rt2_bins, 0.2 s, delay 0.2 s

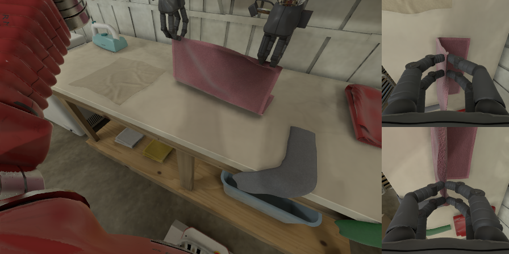R 629 36 220, 17 -3 -98, 97 -15 17, 0, tips 19 -8 143, 18 7 143, -18 8 143, -18 -6 143. L 687 393 219, 17 -2 -98, 97 -15 17, 1, tips 19 10 144, 18 -8 143, -18 -8 143, -18 9 144. Camera 110 36 439, 59 30 -75, 46 -89 0

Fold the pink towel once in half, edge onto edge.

0 128 128 128 128 128 128 255 128 128 128 128 128 128 128 128 128 128 128 128 128 128 128 128 128 128 255 128 128 128 128 128 128 128 128 128 128 128 128
